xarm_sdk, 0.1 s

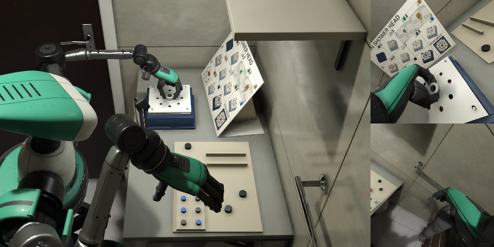R 439 -271 485, 0 0 -100, 100 0 0, 96, tips 15 -12 123, 21 106 124, 4 106 125, -13 107 122, -28 104 102. L 382 516 95, 1 1 -100, -100 -7 -1, 25, tips 15 -26 124, 23 -65 125, 6 -67 125, -10 -43 56, -22 -42 51. Base. Camera 427 -762 1154, 1 72 -69, 100 -1 1
right.set_servo_cartesian([439.0, -271.4, 484.6, -179.8, -0.1, 90.1])
right.set_gripper_position(850)
right.move_thumb(14.9, -12.0, 123.1)
right.move_index(21.1, 105.6, 124.2)
right.move_middle(3.9, 106.3, 125.3)
right.move_ring(-12.5, 106.7, 121.6)
right.move_little(-28.2, 104.4, 102.2)
left.set_servo_cartesian([382.5, 516.2, 94.7, -179.5, 0.4, -85.8])
left.set_gripper_position(219)
left.move_thumb(14.7, -25.9, 124.1)
left.move_index(23.3, -64.7, 125.2)
left.move_middle(6.5, -66.6, 124.8)
left.move_ring(-10.1, -43.1, 55.9)
left.move_little(-22.0, -42.1, 50.9)
base.move(0.0, 0.0, 0.0)

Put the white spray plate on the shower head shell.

right.set_servo_cartesian([439.1, -271.7, 484.5, -179.8, -0.1, 90.1])
left.set_servo_cartesian([382.1, 515.9, 92.8, -179.5, 0.5, -85.8])
left.set_gripper_position(89)
left.move_thumb(17.2, -48.0, 117.3)
left.move_index(22.1, -53.1, 121.5)
left.move_middle(5.8, -56.6, 121.1)
left.move_ring(-10.4, -42.5, 56.2)
left.move_little(-21.5, -41.7, 51.2)
base.move(-0.1, 0.0, 0.0)
